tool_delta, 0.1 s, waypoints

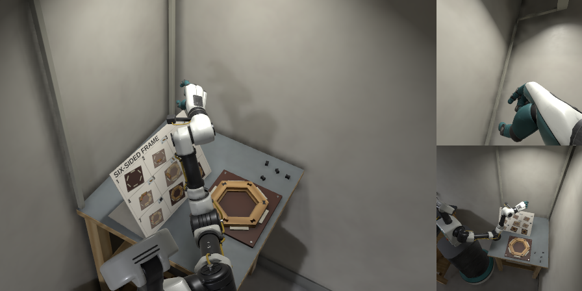R -60 955 1216, -43 53 74, 15 -76 63, 28, tips 15 17 124, 15 77 125, 6 43 74, -10 41 66, -21 39 59. Base. Camera 1390, 5 70 71, 100 -7 0

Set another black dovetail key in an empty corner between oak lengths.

R500500499500499499501t500500500i500500500m500500500r500500500l500500500 B450433540
